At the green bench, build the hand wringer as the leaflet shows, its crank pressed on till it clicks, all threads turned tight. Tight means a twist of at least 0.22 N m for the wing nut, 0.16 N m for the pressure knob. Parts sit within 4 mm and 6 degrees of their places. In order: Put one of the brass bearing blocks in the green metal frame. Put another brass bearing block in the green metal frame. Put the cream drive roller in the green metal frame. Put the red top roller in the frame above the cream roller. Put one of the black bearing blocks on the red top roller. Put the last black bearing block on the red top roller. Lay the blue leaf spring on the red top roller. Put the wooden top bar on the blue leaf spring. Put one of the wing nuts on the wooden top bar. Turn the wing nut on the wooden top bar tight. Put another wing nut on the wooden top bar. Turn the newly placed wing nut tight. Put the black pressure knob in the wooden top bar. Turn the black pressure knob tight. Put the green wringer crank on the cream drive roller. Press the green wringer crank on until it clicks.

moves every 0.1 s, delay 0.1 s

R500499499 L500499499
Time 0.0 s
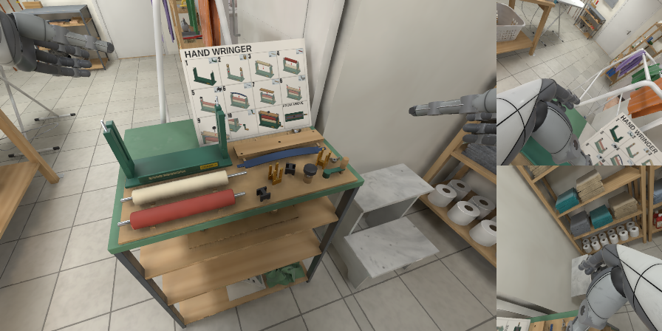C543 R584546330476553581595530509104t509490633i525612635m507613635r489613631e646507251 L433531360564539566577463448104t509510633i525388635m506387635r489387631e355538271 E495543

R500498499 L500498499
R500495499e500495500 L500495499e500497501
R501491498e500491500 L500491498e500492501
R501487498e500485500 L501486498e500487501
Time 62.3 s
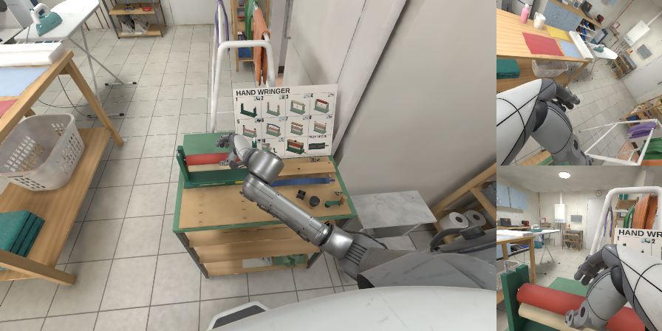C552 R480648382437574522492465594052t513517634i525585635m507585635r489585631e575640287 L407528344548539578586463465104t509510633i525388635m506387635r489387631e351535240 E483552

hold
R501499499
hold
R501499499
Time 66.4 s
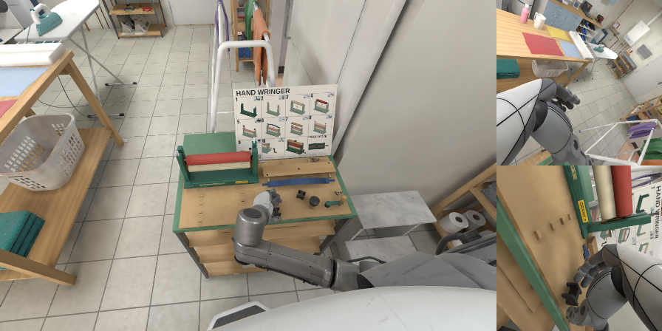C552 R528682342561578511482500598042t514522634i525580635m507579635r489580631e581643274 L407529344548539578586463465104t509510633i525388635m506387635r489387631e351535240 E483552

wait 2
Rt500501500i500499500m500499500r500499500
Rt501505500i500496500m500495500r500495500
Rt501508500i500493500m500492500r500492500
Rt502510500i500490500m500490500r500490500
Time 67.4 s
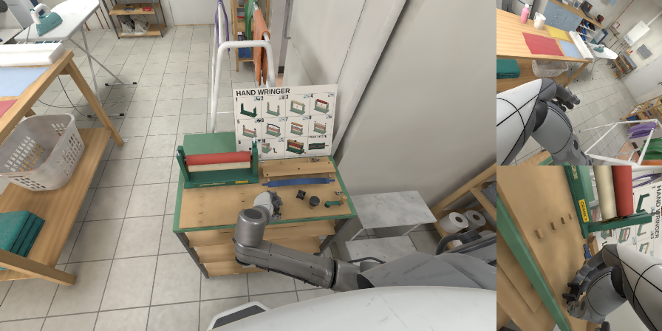C551 R528682342561579511482500598024t515530634i525570636m507570636r489570631e581643274 L407529344548539578586463465104t509510633i525388635m506387635r489387631e351535240 E483552

Rt505540482i498480492m499489495
Rt504538483i498479492m499488495
Rt504537483i498477491m499486494r500498500
Rt504535485i497478492
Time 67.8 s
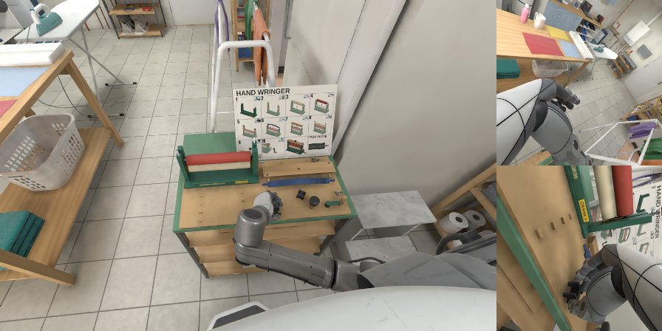C551 R528682342561578511482500598021t516533633i526570635m506570636r489566631e581643274 L407529344548539578586463465104t509510633i525388635m506387635r489387631e351535240 E483552

Rt503532487i497480493m500487495
Rt503529489i497482494m500488495
Rt502526491i498484495m500489496
R501501500t502524492i498485495
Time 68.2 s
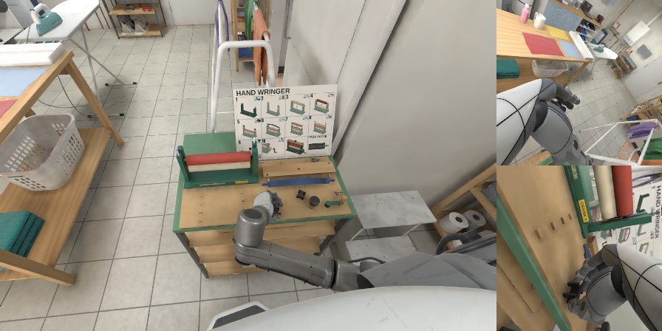C551 R528682342561578511482500598021t516533633i525570635m507570636r489564631e581643274 L407529344548539578586463465104t509510633i525388635m506387635r489387631e351535240 E483552

Rt502522492i498486495m499490496
Rt502522493i498487496m499491497
Rt502521493i498488496
Rt502522493
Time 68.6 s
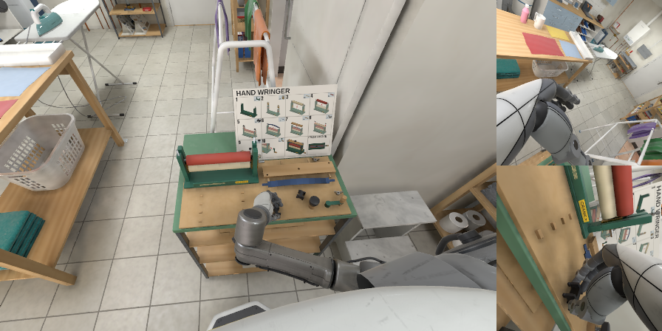C551 R528682342561578511482500598021t516532634i525569635m507570635r489564631e581643274 L407529344548539578586463465104t509510633i525388635m506387635r489387631e351535241 E483552

Rt502523492
R502498499t504534486i498481493m500488495
R502494499t505540482i498478491m499486494
R501485500t505541481i497476491m499484494r500499500
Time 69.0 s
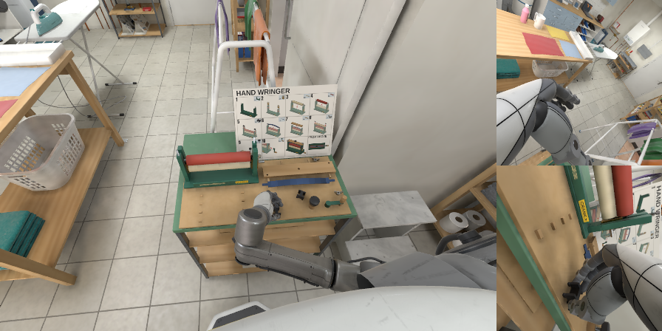C551 R528681342561579511482500598021t516532634i525569635m507570635r489564631e581643274 L407529344548539578586463465104t509510633i525388635m506387635r489387631e351535240 E483552

R499474500500499500500t505541481
R495464501500497500500t505540482i497476491
R490457504500494500500t504537483i499476491m500485493e486503503
R483453507500491500500t503534485i499478492m500485494e473507495
